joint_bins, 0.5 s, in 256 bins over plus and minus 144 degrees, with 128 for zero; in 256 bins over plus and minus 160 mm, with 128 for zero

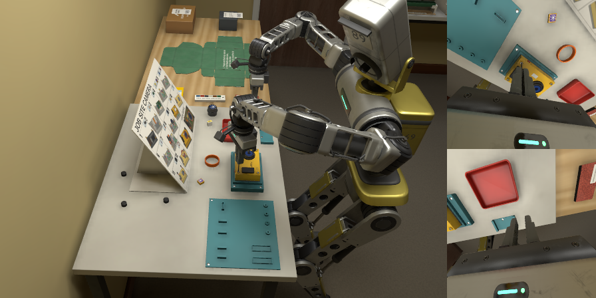R joints 103 69 -100 123 -85 89 -126, 360 -271 123, 0 0 -100, 0 -100 0, 16. L joints 118 21 -121 102 113 -66 94, 417 69 116, 0 0 -100, 41 -91 0, 2. Torso joints 378. Base. Camera 476 947 942, 0 -75 -67, -100 -3 4

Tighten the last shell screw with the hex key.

128 128 128 128 128 128 128 37 124 130 133 128 124 124 73 0 126 128 128 128
